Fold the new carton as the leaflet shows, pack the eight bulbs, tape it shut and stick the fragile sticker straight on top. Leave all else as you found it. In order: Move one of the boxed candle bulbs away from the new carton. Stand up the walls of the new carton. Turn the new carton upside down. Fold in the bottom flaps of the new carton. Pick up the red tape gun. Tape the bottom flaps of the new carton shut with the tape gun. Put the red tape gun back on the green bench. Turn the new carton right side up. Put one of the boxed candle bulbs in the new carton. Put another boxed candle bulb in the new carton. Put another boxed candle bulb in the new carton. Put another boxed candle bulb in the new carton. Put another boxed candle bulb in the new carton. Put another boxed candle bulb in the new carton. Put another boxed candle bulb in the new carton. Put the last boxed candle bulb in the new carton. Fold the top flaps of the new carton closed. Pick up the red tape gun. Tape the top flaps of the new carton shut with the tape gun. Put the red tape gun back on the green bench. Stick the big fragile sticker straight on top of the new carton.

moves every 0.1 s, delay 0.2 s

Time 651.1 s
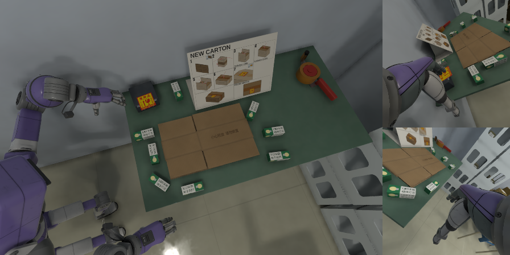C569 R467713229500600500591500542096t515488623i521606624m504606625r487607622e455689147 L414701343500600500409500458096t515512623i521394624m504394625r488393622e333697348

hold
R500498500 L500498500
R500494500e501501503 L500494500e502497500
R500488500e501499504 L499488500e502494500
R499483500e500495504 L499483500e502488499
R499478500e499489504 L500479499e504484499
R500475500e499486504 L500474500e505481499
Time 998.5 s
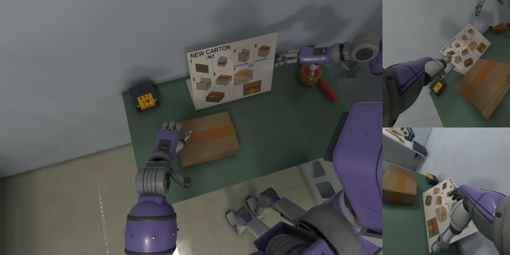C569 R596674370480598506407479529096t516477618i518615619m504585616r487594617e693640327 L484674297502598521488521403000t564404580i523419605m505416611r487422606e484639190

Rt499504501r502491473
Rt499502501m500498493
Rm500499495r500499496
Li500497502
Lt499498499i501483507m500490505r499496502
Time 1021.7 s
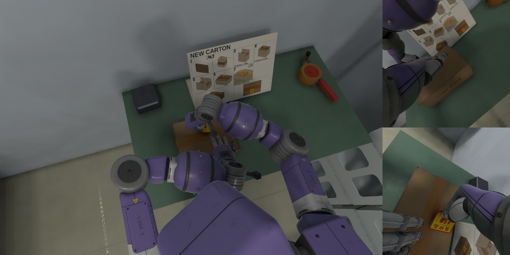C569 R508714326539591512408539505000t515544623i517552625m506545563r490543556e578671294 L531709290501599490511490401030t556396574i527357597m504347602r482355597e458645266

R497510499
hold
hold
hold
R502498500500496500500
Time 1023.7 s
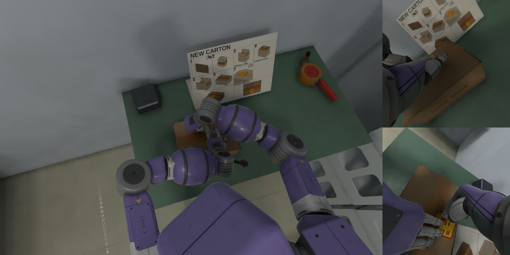C569 R508718326539591514408539499000t516544624i517553625m506545563r490543556e578673293 L526726304500600495512495401033t556396574i527355595m504341595r482353594e458654265

Lm501507509
Rt508519491i504481491 Lr501504505
R501499500t503507498i501493498 Li500502503m501509510r501505506
R503498500t500499500i500501500 Lm501509511
R504498500t500499500i500501500 Li500503503m501510512r501505506
R504498500t500498500i500501500 Li500502502r501505506
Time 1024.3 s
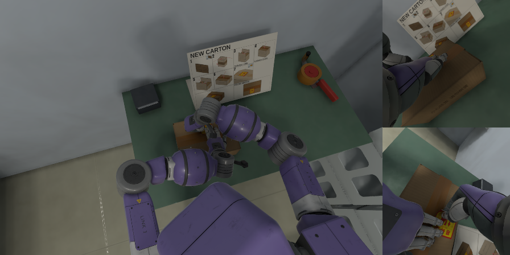C569 R508718326539591514408539499000t516543624i516554625m506545563r490543556e579673293 L526727304500600496512496401033t556396574i527356596m504342595r482353595e458655265

R504498500t501498500i500502500 Li500502502m501512513r501506507
R503499499i500500499 Li500502503m501513514
R503499500t500489501i499506499m500499503r500499503
Rt500485501i499507499m500498504r500498506 Li500502502m501515516
Rt500482501i499508499m500499507r500497507 Li500502502m501515516
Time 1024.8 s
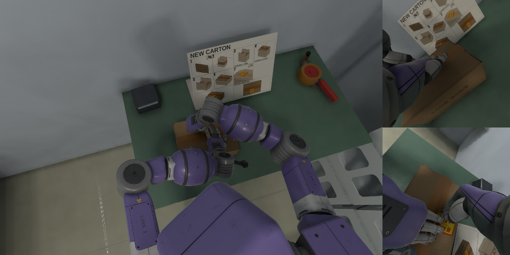C569 R510717326538591514408539499000t516543623i516559626m506545563r490543556e580673293 L526726305500600496512496401031t556396574i527357597m504343597r483355597e458655265

R501500501t500481502i499506499r500499506 Lm501514515
Rt500481502m500500503r500500504 Li500501501m502515516r497505505
Rt501482503m500500502 Lm502516516
Rt502482503i499500500m500500502 Li501501501m503517517
Rt502483504i500499501m500500502r500500501 Lm504518518r495504504
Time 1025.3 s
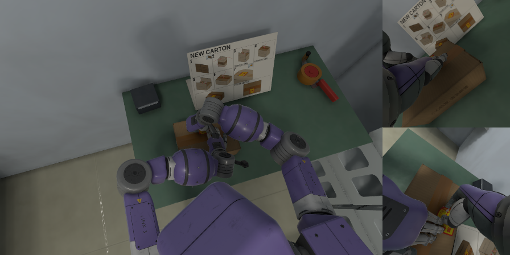C569 R510717326538591514408539499006t514534622i515568624m507544570r490540565e580673293 L526726305499600496512496401031t556396574i526357598m502344598r487355598e459654265

Rt502483504m500500502 Li501500500r494504504
Rt503483504i500499501m500500502 Lm505519518
Ri500498500 Lr493503503
Rt504484503 L498509497492499498500m506519518r492503503
Li500500499m506520519
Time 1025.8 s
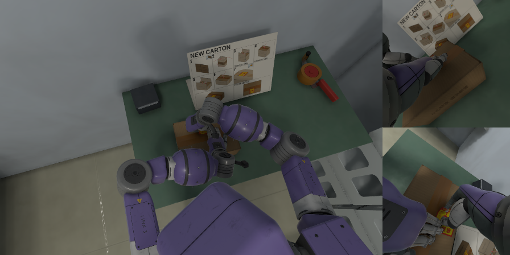C569 R510716325538591514408539499009t514531623i515567626m507543573r490540566e580673293 L526726305499600496511497401031t556396574i527357598m502344599r488356599e459654265

Rt504484503i500498500 Li500499499m507521519r491502502
hold
Rt504483502 Lm508522519r490502501
Rt504483502 Lm508522520r489501501
L497510496
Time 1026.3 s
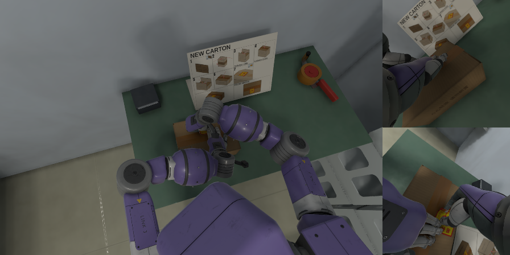C569 R510716326538591514408538499008t514530625i515564626m507543574r490540566e580673293 L526726305500600497511497401031t556396574i527356597m502345600r488357599e459654265

Rt505483502 Lm509523520r488501500
R500502499 Lr487501500
R496502497 Lm509524520
R494502495 Lm509524521r486501499
R492501494 Lm509525521r487501499
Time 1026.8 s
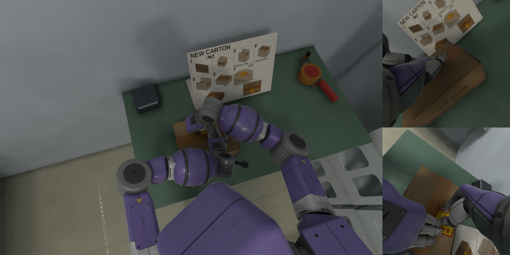C569 R509716325538591514408538499010t515529625i515564625m507543574r490540566e579673293 L526726305500600497511497401031t556396574i527356597m503345600r485356599e458654265

R491498494t505487501 Lr488500498
R488493493t505490501 Lr491500499
R485482492t504493500 Lr492501499
R482472492t502497500 L500509497492500498500m506526521r496500499
R484464494t498506499 L500504502495499499500m504526521r499500500
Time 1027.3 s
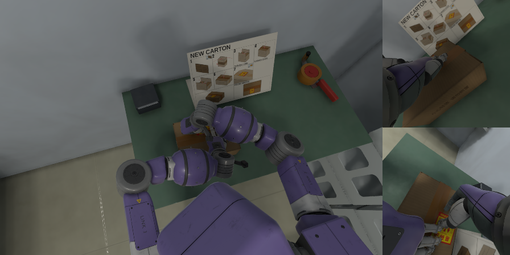C569 R503714322539591514408539499020t518519626i515564625m507543574r490540566e574672293 L526726305500600497512497401030t556396574i527356597m507345600r473356597e458654265

R490462498t497511499 L499499508498497500500r506499500
R494461500t496511499 L498497512500495500500r509499501e504496503
R495460499t498508499e491476506 L495499515504495501500m502519514r508499500e504498502
R494461498e492472506 L488510518511494503500m499515510r507499500e504507500
R494462499e494467506 L482520521516493504500m497509506e504516498
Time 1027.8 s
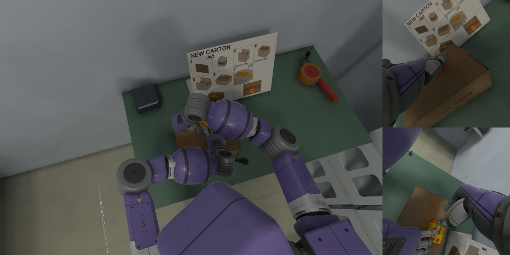C569 R497695319539591514408539499011t516527625i515564625m507543574r490540566e567662296 L525723309500600503518503402023t556396574i527356597m512361615r477356597e459653266

R496477500e496478504 L486520514511494502500m495503502e503515498
Lm494502502
Lm493501502
L497505500497499500500m493501501
Lm492499500
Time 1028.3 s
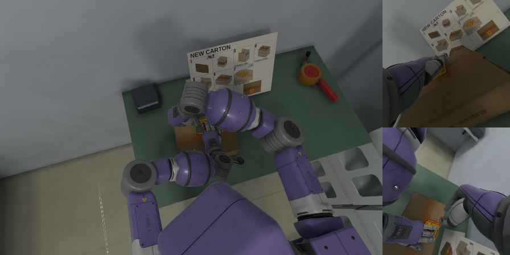C569 R495682319539591514408539499009t515530624i515564625m507543574r490540566e566653298 L520728317494597523524523406022t556396574i527356597m512363616r482355597e461658265

Lm492498499
Lm493497498
Lm494497497
R500501500 L500501500m496497496
Lm498496496
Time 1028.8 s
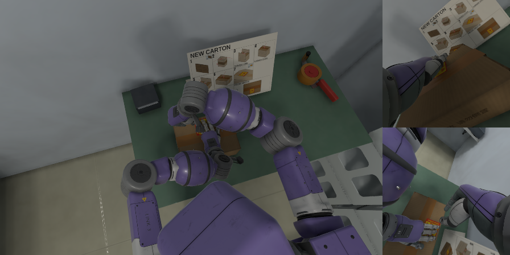C569 R495683319539591514408539499009t515530624i515564625m507543574r490540566e566653298 L519729317494598521525522406025t556396574i527356597m503356612r482355597e461658265

R499501500 Lm501492492
Lm504493493
hold
hold
L500509500
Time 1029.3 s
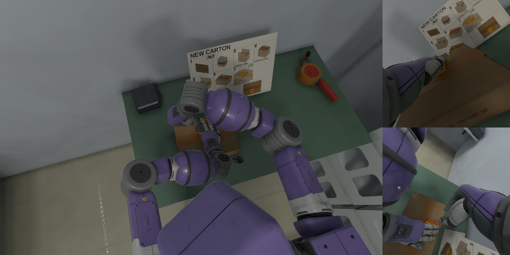C569 R495683319539591514408539499009t515530624i515564625m507543574r490540566e565653298 L519729317494598520525521405029t556396574i527356597m503347603r482355597e461658265

L500518500
L500523500
L500521500
L499517499
L499511499m501504505
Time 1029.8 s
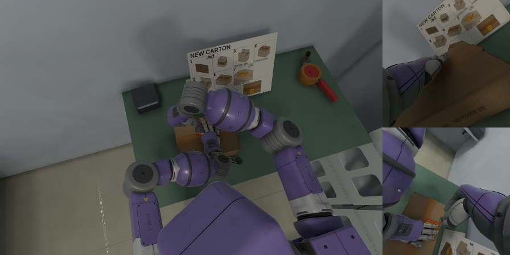C569 R495683319539591514408539499009t515530624i515564625m507543574r490540566e565653298 L520734317494597523525523406033t556396574i526354594m503343597r482353595e462662264

L499495498e496490502
L500481495i500505506m501506507r500505506e493482503
L503482488i500505506m501506508r500505506e494487501
L504493481i500502502m501504505r500502502e497497499
L504508485i500500499m500501501r500500499e501506499
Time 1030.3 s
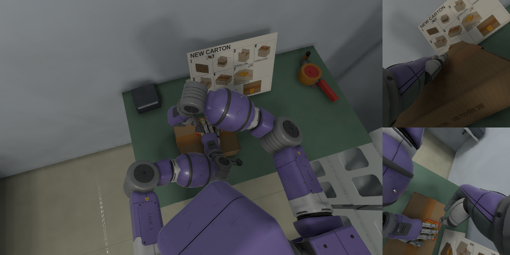C569 R495683319539591514408539499009t515530624i515564625m507543574r490540566e565653298 L520730315494597522525523406030t556396574i527357597m504346601r482355597e461659265

L501516494i500499499m500499499e503509499
L501519500r500499499
L500519500m500502502r500499500
L499516499r500500501
L499510500
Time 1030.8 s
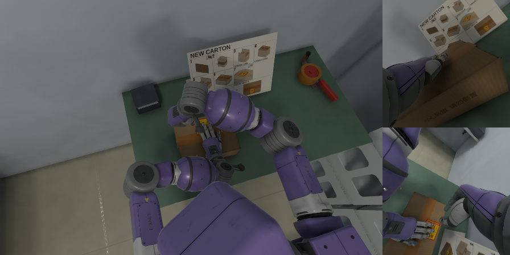C569 R495683319539591514408539499009t515530624i515564625m507543574r490540566e565653298 L521734311494597523525524406033t556396574i526354594m504342597r482353594e463663264

L499494499m500505507r501504505
L500481496m500506508r501504506e493484502
L502483488i500505506m500506507r501505506e495487502
L505493481i500502502m500504505r500502503e499497500
L504508485i501500500m500501501r500501500e502507499
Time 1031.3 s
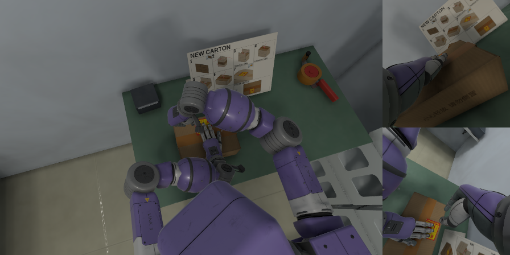C569 R495683319539591514408539499009t515530624i515564625m507543574r490540566e565653298 L521730310494597522525523406030t556396574i527356597m504346601r483354597e461660265

L502514494i500499499m500499499e503509498
L500519499i500499499r500498497
L500520499r500500499
L499517500m500502503r499500500e499514496
L499511500m500505506r500502502e495510496
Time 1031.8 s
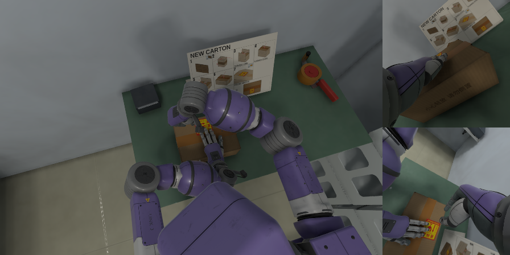C569 R495683319539591514408539499009t515530624i515564625m507543574r490540566e565653298 L523734305494597523525524406033t556396574i527355594m504343597r482353595e463664264

R500501502 L499495499m500507508e491502497
R502500502t500497500i500503500 L499478498m501505507r500503503e489490499
R515498503t500492500i500508500 L498463498i500505505m501506508r500502502e487479502
R529496503t500486500i500513500 L495453499497501499500i500501501m500502503e485472502
R537496504t500483500i500517500 L481456496498504499500m500501500r500497496e470470495
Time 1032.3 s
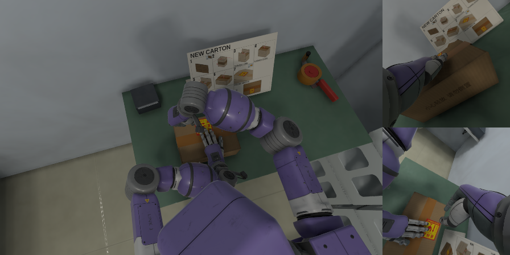C569 R496683319539591514408539499011t515529624i515565625m507543574r490540566e567653298 L523729304494597522525523406030t556396574i527356597m504346602r483357600e460663264

R537495505t500482500i500518500 L464462494499508500500m500499498e453468484
R536496505500500499500t500482500i500518500 L451469493499510500500i500499499m500498498e441468472
R536495505t500482500i500517500 L446472492500511500500e438469461
R537496504t500482498i500516498 L445474491500512500500e439471451
R537496504i500510498 L446475491499512500500r499497496e444474443
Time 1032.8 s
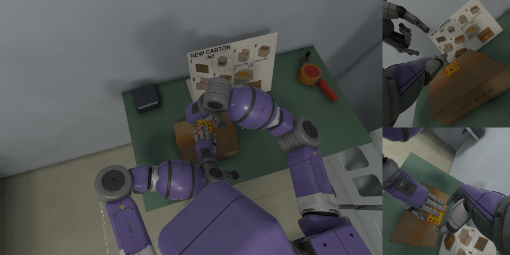C569 R514680322539591515408539499049t515503625i515592626m507543574r490540566e584654298 L507709301497598521514521403030t556396574i527357597m505346602r483357600e436647253

R537495505 L446474491499511500500e451476436
R537495505i500503499 L445474491499511500500e457479430
R536496505 L446475491500511500500e467484429
R537497505 L445475491500511500500
R537495505 L445473492500511500500
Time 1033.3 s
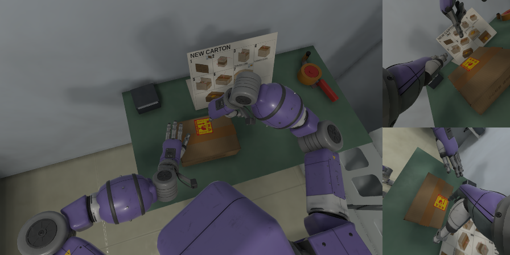C569 R533678324539591515408539499071t515488623i515605624m507543574r490540566e600654295 L479696296501598520493520402030t556396574i527357597m505346602r482357600e413635220

R537497505 L445474492499512500500
R536495505 L447474492500512500500
R536495505 L447474492500511500500
R537496504 L446475492499511500500
R534496504 L450476492499511500500
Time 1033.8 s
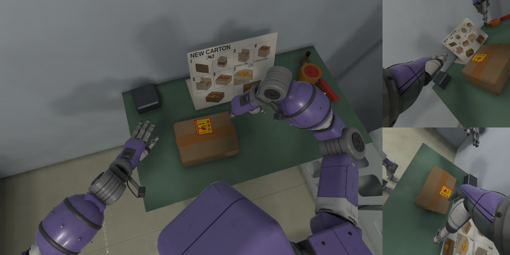C569 R552676327539591514408539499071t515488623i515605624m507543574r490540566e614653289 L452682291506598520474521406030t556396574i527356597m505346602r482357600e408635191

R522497503 L468484494500508500500
R508499502
L499501500
hold
hold
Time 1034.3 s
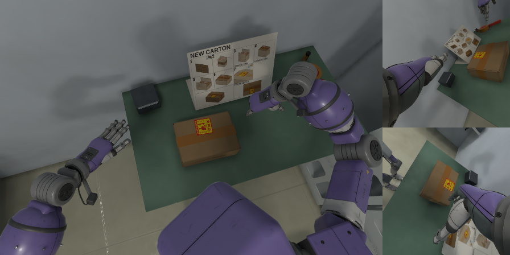C569 R564674328539591514408539499071t515488623i515605624m507543574r490540566e620652286 L435674288508598519462521410030t556396574i527356597m505346602r482357600e408636185

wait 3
Lr500497496
hold
hold
Lr500498497
Lr500498498
Lr500497496
Lr500498497
Lr500498497
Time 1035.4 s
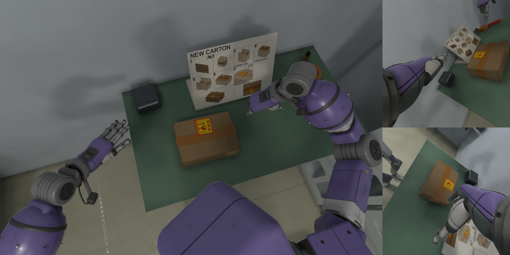C569 R564674329539591514408540499071t515488623i515605624m507543574r490540566e620652286 L435674288508598519462521410030t556396574i527356597m505346602r482355598e408636186

Lr500498498
Lr499497496
Lr500498497
hold
Lr500501501
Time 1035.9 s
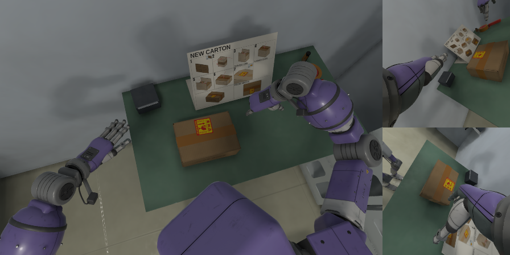C569 R564674329539591514408540499071t515488623i515605624m507543574r490540566e620652286 L435674288508598519462521410030t556396574i527356597m505346602r482354597e408636186

hold
hold
hold
hold
hold
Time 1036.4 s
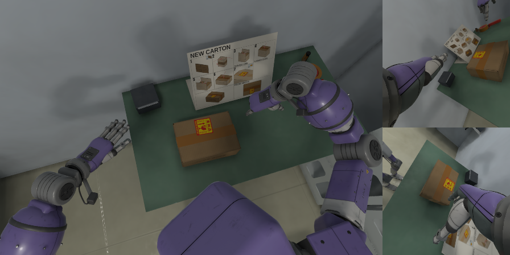C569 R564674329539591514408540499071t515488623i515605624m507543574r490540566e620652286 L435674288508598519462521410030t556396574i527356597m505346602r482355598e408636186

hold
hold
hold
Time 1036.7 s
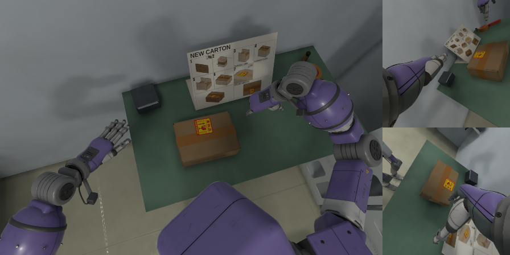C569 R564674329539591514408540499071t515488623i515605624m507543574r490540566e620652286 L435674288508598519462521410030t556396574i527356597m505346602r482355598e408636185

hold
hold
hold
hold
hold
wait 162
done
